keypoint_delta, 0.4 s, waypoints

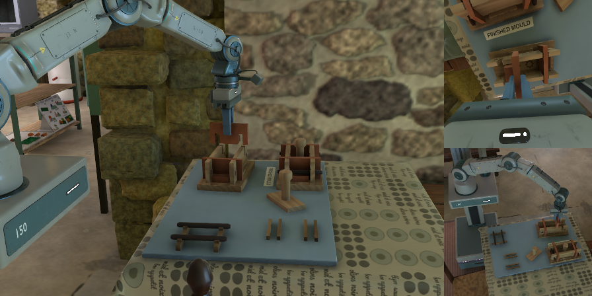R 7 371 1391, 0 100 0, -31 0 -95, 11. Camera 1249, -1 29 96, 100 3 0

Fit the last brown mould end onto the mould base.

R507508542494500489504500509
